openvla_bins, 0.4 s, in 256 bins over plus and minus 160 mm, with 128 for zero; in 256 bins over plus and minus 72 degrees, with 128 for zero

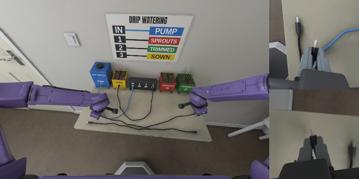R 397 150 634, 40 58 71, 17 71 -68, 12. L -228 158 623, -33 51 80, 31 -74 60, 12. Base. Head 0 49. Camera 643, 0 -66 -75

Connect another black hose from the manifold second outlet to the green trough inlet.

130 96 135 125 116 110 0 179 99 107 131 145 143 0 128 128 128 128 128
